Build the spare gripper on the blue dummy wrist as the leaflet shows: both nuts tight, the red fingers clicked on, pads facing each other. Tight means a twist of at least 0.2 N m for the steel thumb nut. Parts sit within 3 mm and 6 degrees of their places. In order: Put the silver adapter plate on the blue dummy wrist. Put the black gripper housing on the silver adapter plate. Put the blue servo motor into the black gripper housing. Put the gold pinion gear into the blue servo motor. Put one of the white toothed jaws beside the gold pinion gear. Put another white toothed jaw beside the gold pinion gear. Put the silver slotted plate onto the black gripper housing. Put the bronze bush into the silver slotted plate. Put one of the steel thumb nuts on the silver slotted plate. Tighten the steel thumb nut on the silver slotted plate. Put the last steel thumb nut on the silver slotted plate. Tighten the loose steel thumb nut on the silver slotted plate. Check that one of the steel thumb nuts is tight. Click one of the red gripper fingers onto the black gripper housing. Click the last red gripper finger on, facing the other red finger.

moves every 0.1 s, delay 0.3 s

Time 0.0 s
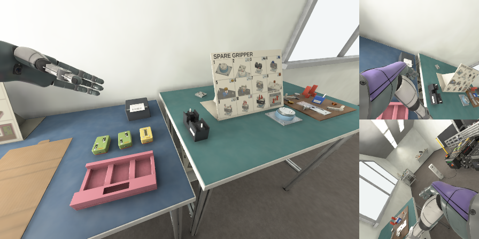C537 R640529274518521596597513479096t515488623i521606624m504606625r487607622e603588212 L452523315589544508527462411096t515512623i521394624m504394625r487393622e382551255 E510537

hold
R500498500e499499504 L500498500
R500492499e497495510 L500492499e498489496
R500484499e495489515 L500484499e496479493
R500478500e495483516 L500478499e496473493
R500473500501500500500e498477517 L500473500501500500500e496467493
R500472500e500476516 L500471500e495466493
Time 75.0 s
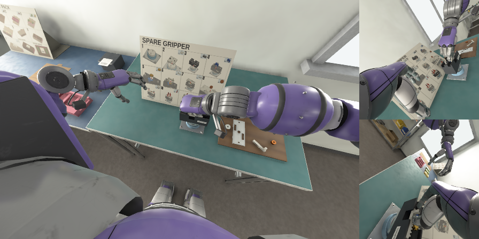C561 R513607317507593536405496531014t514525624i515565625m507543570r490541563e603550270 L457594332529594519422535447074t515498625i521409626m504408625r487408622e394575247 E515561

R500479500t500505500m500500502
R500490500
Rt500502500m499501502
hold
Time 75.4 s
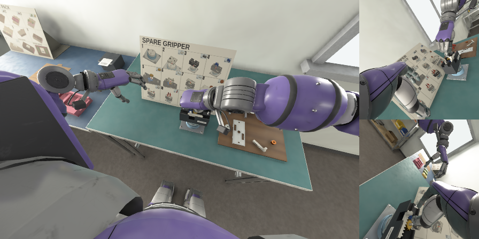C561 R513599317507593536405495531012t515527625i515565625m507543573r490541566e604547271 L457594332529594519422535447074t515498625i521409626m504408625r487408622e394575247 E515561

hold
R514503495499503500500t500498500i500502500
R529507489499507499500
R544511483499510499500
R551514480499511500500e531498453
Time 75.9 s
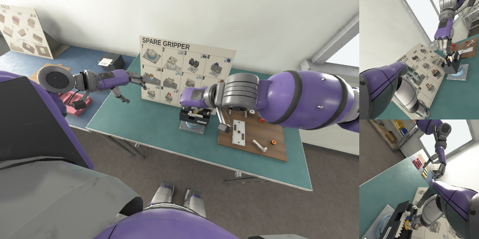C561 R513598317507593536405496531010t515529625i515565625m506544574r490541566e604545271 L457594332529594519422535447074t515498625i521409626m504408625r487408622e394575247 E515561

R557515478498512500500e531494446
R559516477498513500500e528492441
R559516476498513500500e523490440
R560516476499514499500e518486439
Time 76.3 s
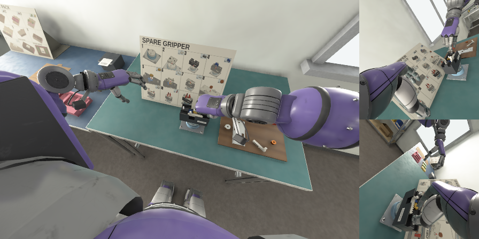C561 R529602311512594533410496543013t515527625i515566625m506544575r490541566e614546257 L457594332529594519422535447074t515498625i521409626m504408625r487408622e394575247 E515561

R559515477499513499500
R560515477498513500500
R559516478498513500500
R557515479498513500500
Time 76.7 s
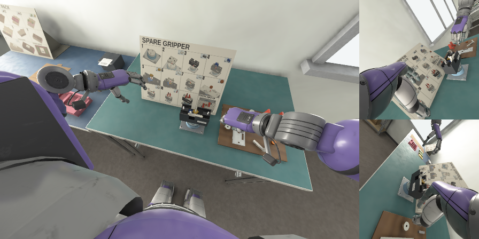C561 R554608301518594528419497559013t515527625i515566625m506544575r490541566e624541232 L457594331529594519422535447074t515498625i521409626m504408625r487408622e394575247 E515561

R551513481499511500500
R543511484499510500500
R533509487499508499500
R524506491499505500500
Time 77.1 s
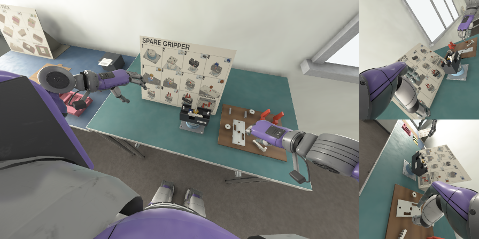C561 R579614291522595522432499573013t515527625i515566625m506544575r490541566e626534211 L457594332529594519422535447074t515498625i521409626m504408625r487408622e394575247 E515561

R514504495499503500500
hold
hold
hold
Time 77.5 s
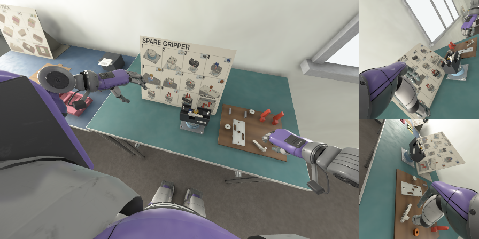C561 R594618285524595519440500580013t515527625i515566625m506544575r490541566e625530203 L457594332529594519422535447074t515498625i521409626m504408625r487408622e394575247 E515561

hold
R500510500
R501519501
R501523501
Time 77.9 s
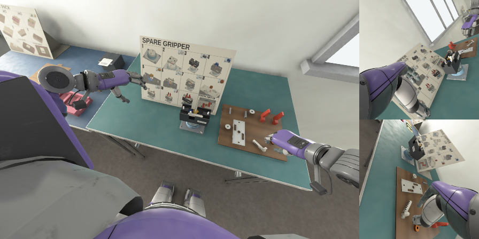C561 R595619285525595518441500581013t515527625i515566625m506544575r490541566e625530203 L457594332529594519422535447074t515498625i521409626m504408625r487408622e394575247 E515561

R500520501t500504500i500498500
R500516500501500500500t500506500i500496500
R500511499t500506500i500496500
R500506500t500505500i500495500
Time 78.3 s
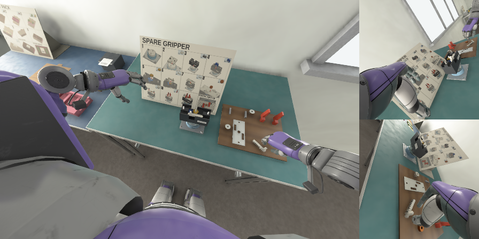C561 R596625285525595518441500581013t515527625i515566625m506544575r490541566e625532206 L457594332529594519422535447074t515498625i521409626m504408625r487408622e394575247 E515561

Rt500505500i500495500
Rt500505500i500495500
Rt500505500i501495500
Rt500505500i501495500
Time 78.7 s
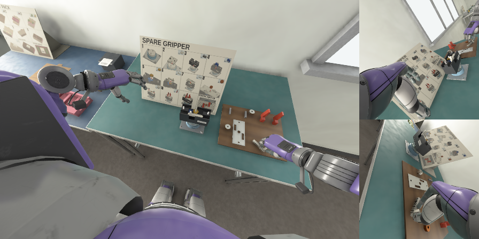C561 R595630285525595519441500581004t515533625i516562625m506544575r490541566e625535208 L457594332529594519422535447074t515498625i521409626m504408625r487408622e394575247 E515561

Rt500503499i500497499
Rt501508497i501493497m500500498r500500499
Rt501512495i502488495m500500497r500500497
Rt501513495i502488495
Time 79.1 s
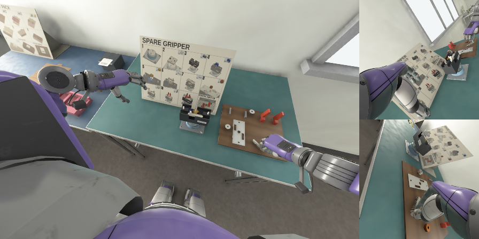C561 R595630286525595519441499581000t515538625i516558626m506544575r490541566e625535209 L457594332529594519422535447074t515498625i521409626m504408625r487408622e394575247 E515561

Rt501513495i502487495m500500497r500500497
R500499500i502488496m500500497r500500497
R500496500m500500497
R499491500m500500497r500500497
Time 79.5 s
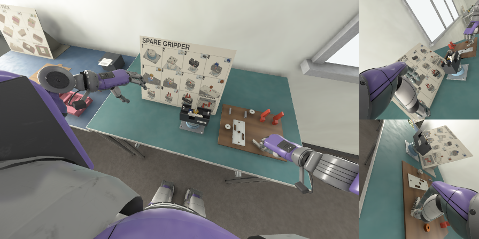C561 R595630286525595519441499581000t515539624i516556625m506544572r490541563e625535208 L457594332529594519422535447074t515498625i521409626m504408625r487408622e394575247 E515561

R495484503500499500500
R488477507500497500500i502487495m501500497r500501497
R477471513500493500500
R467469517500490500500t502512496m500500497r500501498
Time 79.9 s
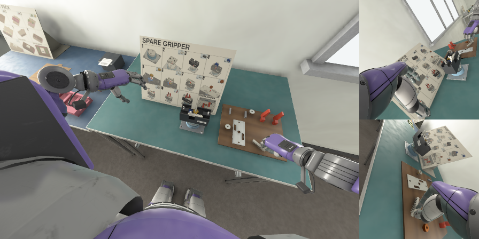C561 R595628286525595519441499581000t515539624i516557626m506544569r490541560e625534208 L457594332529594519422535447074t515498625i521409626m504408625r487408622e394575247 E515561

R458469522500488500500
R453471525500487500500m500500497r500501499e502507533
R451473526500486500500
R450473527501486500500
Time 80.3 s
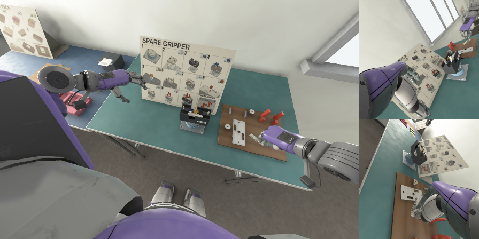C561 R587617290523595521435499576000t515539624i516557625m507545566r490542557e625533209 L457594332529594519422535447074t515498625i521409626m504408625r487408622e394575247 E515561

R449475527501486501500
R449476528501486501500
R449479528501486501500e487500557
R448481528501486500500
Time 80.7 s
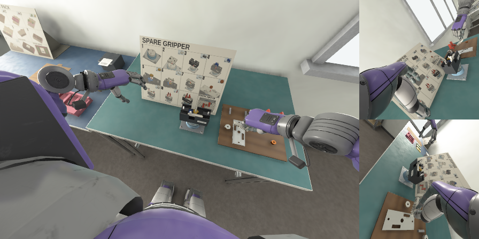C561 R566605301519595525421499561000t515539624i516556625m507545563r490543556e626536224 L457594332529594519422534447074t515498625i521409626m504408625r487408622e394575247 E515561

R450487527500488500500
R451492525500488501500
R460503521501489501500
R469512516501491500500
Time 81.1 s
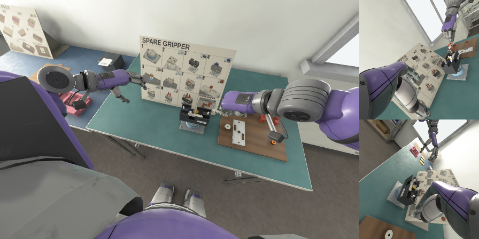C561 R545596313513595530410499544000t515539624i516556625m507545563r490543556e621537247 L457594331529594519422534447074t515498625i521409626m504408625r487408622e394575247 E515561

R482519509500495500500
R491519505500497501500
R498512502
hold
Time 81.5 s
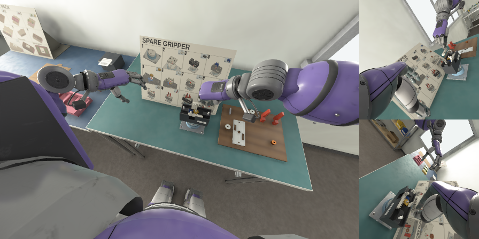C561 R528597322508595531405498530000t515539624i516556625m507545563r490543556e611539265 L457594331529594519422534447074t515498625i521409626m504408625r487408622e394575247 E515561

R500500500501500500500
hold
hold
R502503499501501503500
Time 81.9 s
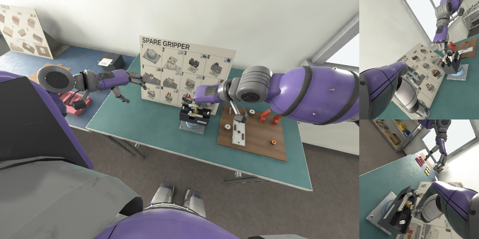C561 R525602323507595531404498527000t515539624i516556625m507545563r490543556e608542267 L457594332529594519422535447074t515498625i521409626m504408625r487408622e394575247 E515561

R504505499502501506500
R504505499
R502503500
R500504500
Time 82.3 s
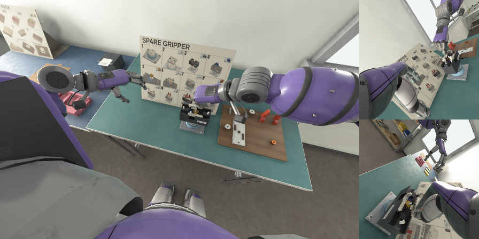C561 R525602323506594532404496528000t515539624i516556625m507545563r490543556e609543266 L457594331529594519422535447074t515498625i521409626m504408625r487408622e394575247 E515561

R499504501
R500503500
R500503500
R500504500
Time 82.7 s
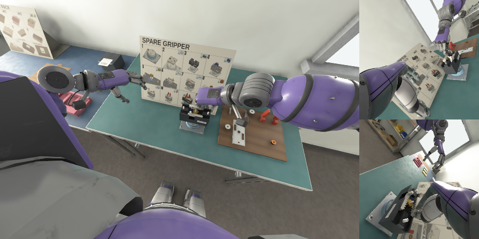C561 R526604323502594534404492528000t515539624i516556625m507545563r490543556e610544264 L457594331529594519422535447074t515498625i521409626m504408625r487408622e394575247 E515561

R500504500
R500503500
R500503500
hold
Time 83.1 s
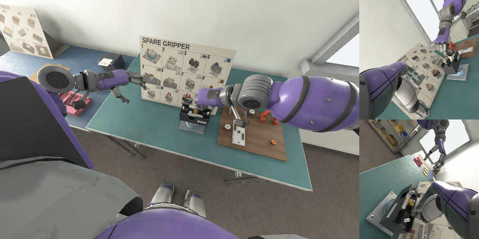C561 R526606323502594534404492528000t515539624i516556625m507545563r490543556e610545264 L457594332529594519422535447074t515498625i521409626m504408625r487408622e394575247 E515561

hold
hold
Rt501506498i501494498
Rt501500500i500499500
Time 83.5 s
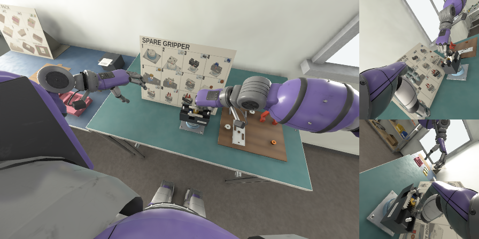C561 R526607323502594534404492528000t515539624i516556625m507545563r490543556e610546264 L457594332529594519422535447074t515498625i521409626m504408625r487408622e394575247 E515561

Rt500499500i500501500
Rt500499500i500502500
Rt500498500i500502500
Rt500497500i499503500
Rt500493500i499506500m500500503r500499504
Ri499505500m500499504r500498506
Rm500499508r500498506
Rr500499505
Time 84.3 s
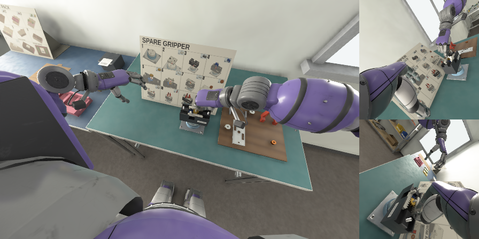C561 R526607323502594534404492528002t515535624i516560626m507545563r490543556e610546264 L457594331529594519422535447074t515498625i521409626m504408625r487408622e394575247 E515561

R500496500r500500504
R500490500m499500502
R500482500m499500502
R500477500m500500502e503484502
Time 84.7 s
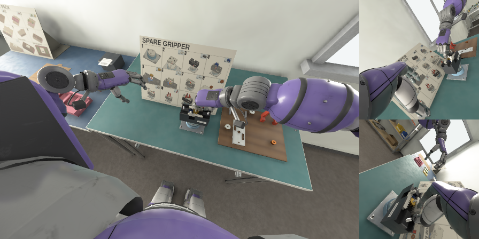C561 R526607323502594534404492528009t515530624i515565626m507543571r490540564e610546264 L457594331529594519422535447074t515498625i521409626m504408625r487408622e394575247 E515561

R500479500m500500502
hold
hold
hold
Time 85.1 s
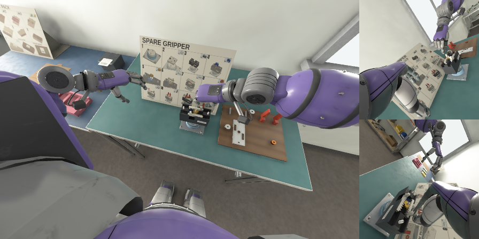C561 R526599323502594534404492528009t515530624i515565626m506543573r490541566e611542264 L457594332529594519422535447074t515498625i521409626m504408625r487408622e394575247 E515561

R500500500
hold
Rt500495501i500506501
Rt500483502i499519502
Rt500469501i499530500
Rt500466498i500531497
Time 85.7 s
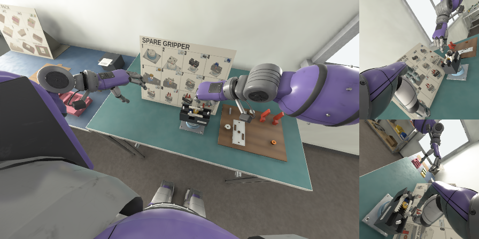C561 R526598323502594534404492528009t515530624i515565626m506543574r490541566e611540264 L457594331529594519422535447074t515498625i521409626m504408625r487408622e394575247 E515561

Rt500475496i501522496
hold
hold
hold
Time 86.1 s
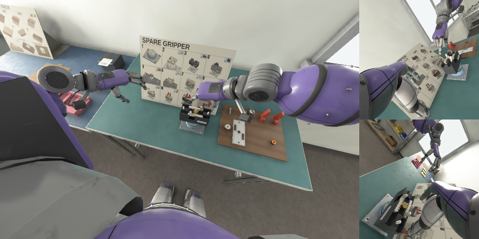C561 R526598323502594534404492528059t515496625i514598625m506543574r490541566e611540264 L457594331529594519422535447074t515498625i521409626m504408625r487408622e394575247 E515561

hold
hold
R513499495501499500500t500508502i500492502
R528500488503499500500t500514502i500487502
R543507482503498499500t501515499i500484497
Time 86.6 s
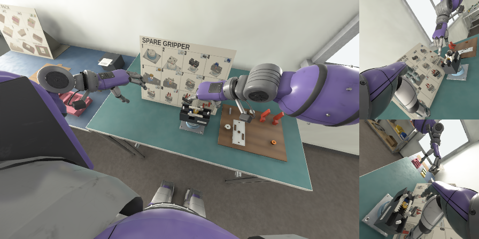C561 R526598323502594534404492528071t515488623i515605624m506543574r490541566e611540264 L457594331529594519422535447074t515498625i521409626m504408625r487408622e394575247 E515561

R550515478501498499500t500512494i500488494
R555520478498497499500t500510490i500492492
R556523479494497498500t500506499i500497500m500500499
R555527481488497498500t500499501i500500497m500501500
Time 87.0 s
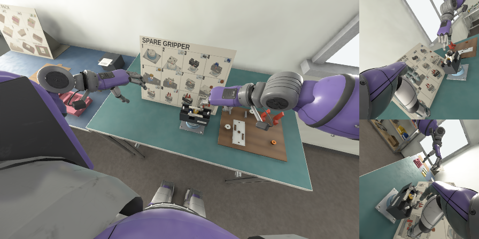C561 R539599318502593537404492526047t515503624i515589624m506543574r490541566e617538255 L457594332529594519422535447074t515498625i521409626m504408625r487408622e394575247 E515561

R550530483483498498500t500500496i500499495
R539532487482498499500t500502497i500498500
R529532491483498499500t500507497i500495501m500500498r500500498
R517530495485498499500t500500498i500500499m500499500r500499500e494508519
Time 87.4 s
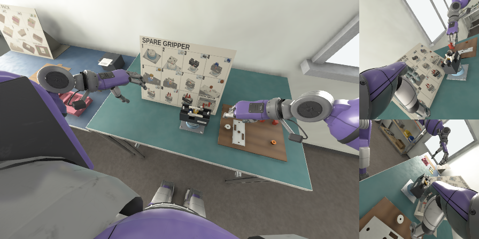C561 R561610309502597526403496523039t515509620i515584618m506544574r490541566e624536238 L457594332529594519422535447074t515498625i521409626m504408625r487408622e394575247 E515561

R508524498488498499500t500502500i500497497m500499500
R503515500493499499500t500504500i500495498m500500497r500500498
Rt500498498i500502498m500500501r500500501
Rt500499499i500502500m500500501r500500501
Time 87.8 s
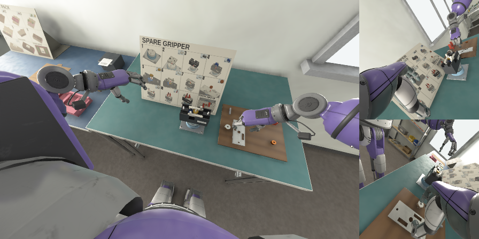C561 R572622304503600503402502520034t515513615i515581617m506543573r490540565e622539241 L457594331529594519422534447074t515498625i521409626m504408625r487408622e394575247 E515561

Rt500502499i500498499m500500499r500501499
R500501500t500498499i500502499m500500501r500500501
R501509500r500500501
R502518499
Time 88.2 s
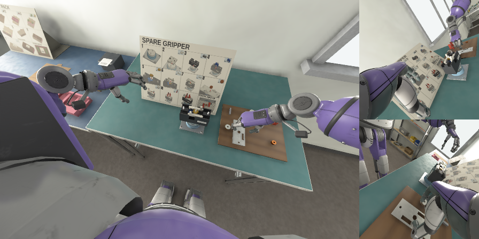C561 R573625304503600499402503519034t515513614i515581615m506543574r490540566e621541244 L457594331529594519422535447074t515498625i521409626m504408625r487408622e394575247 E515561

R501521499
R500519500
R500515500
R500510500
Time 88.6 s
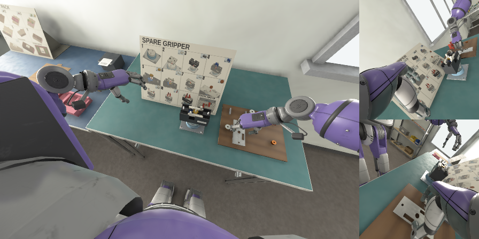C561 R573629304503600499402504520036t515511613i515582614m506543574r490540566e621542245 L457594331529594519422535447074t515498625i521409626m504408625r487408622e394575247 E515561

R500507500
R500504500t500503496i500497496
R501504500t501505494i501495494
R501504500i501495495
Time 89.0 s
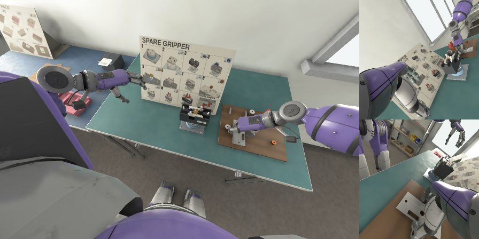C561 R573635304503600499402503520036t515511613i515582614m506543574r490540566e619546246 L457594331529594519422535447074t515498625i521409626m504408625r487408622e394575247 E515561

Rt500501500i500499500
R500502500t499503502i500496501m500500499r500500499
Rm500500498r500500498
Rt500505499i501495498m500500497r500500497
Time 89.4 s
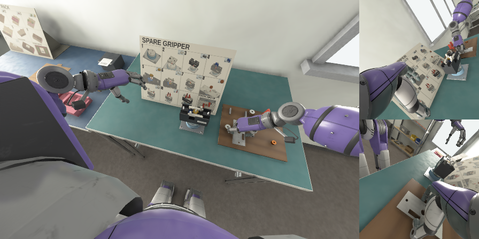C561 R573636304503600499402503520031t516515608i516579608m506543574r490540566e619547246 L457594331529594519422535447074t515498625i521409626m504408625r487408622e394575247 E515561

hold
hold
hold
hold
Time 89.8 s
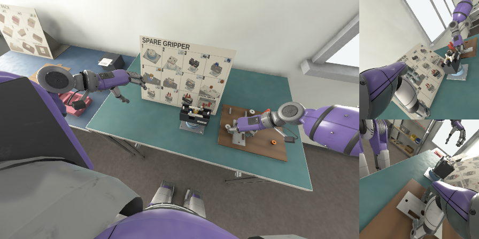C561 R573636304504600499402504520031t516514609i516578608m506543572r490540564e619547246 L457594331529594519422535447074t515498625i521409626m504408625r487408622e394575247 E515561

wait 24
R500499499
R500496499
R500492500
R500490501t500506499m500500498r500501499
R500489500
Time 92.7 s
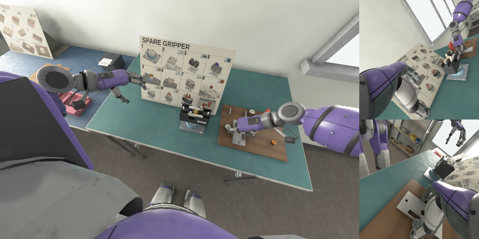C561 R573636304504600499402504520031t516514609i516578608m506543571r490540563e619547246 L457594331529594519422535447074t515498625i521409626m504408625r487408622e394575247 E515561

R500489500t500507498i501494499r500501498
R500492500
Rt500508498i501492498m500501499
hold
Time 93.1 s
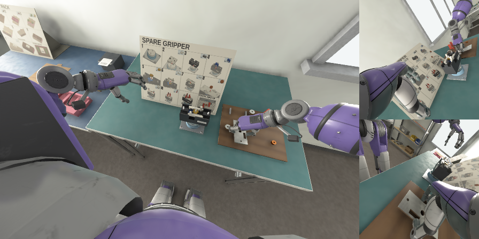C561 R573632304504600499402504519031t516515609i516579608m506543570r490541562e620545245 L457594331529594519422535447074t515498625i521409626m504408625r487408622e394575247 E515561

Rt500510498i501491498m500500498r500500499
R500498500e500496502
R499488500500503500500t500511498i501489498m500500498r500500498
R497477501501507500500
R494469502502513499500t501512497i501488496
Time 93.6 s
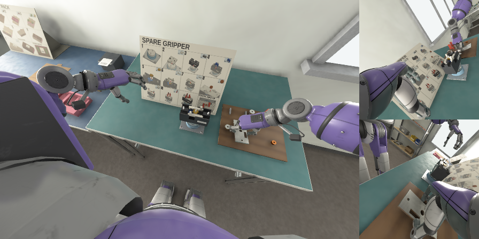C561 R573631304504600499402504520031t516515608i516579608m506544568r490541561e620544245 L457594331529594519422535447074t515498625i521409626m504408625r487408622e394575247 E515561

R490466502502519499500
R485467504503523499500t502510496i502490497m500500499r500501499
R481470505503524499500t501508497i501492498m500500498
R481477505502519500500t500495501i499500503m500500508r500499508e501488500
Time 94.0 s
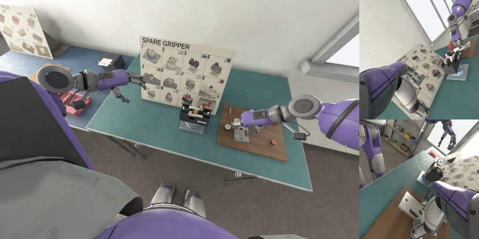C561 R572623304504600500404504529021t516522607i517571607m506544566r490541559e622539242 L457594331529594519422535447074t515498625i521409626m504408625r487408622e394575247 E515561

R489488503501510500500t500497503i499499504r500498508
R497498501t501499502i500499503
Ri501496501
Rt500504500i500495500m500500501
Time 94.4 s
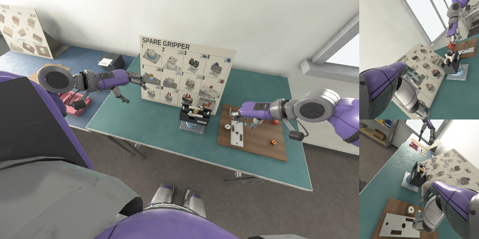C561 R565610306506600503418504557007t517531604i518562605m506544567r490542560e624533238 L457594331529594519422535447074t515498625i521409626m504408625r487408622e394575247 E515561

R500500500t500504500i500495500
Rt500504500i501495500
Rt500504500i501495500
Rt500503500i501495500
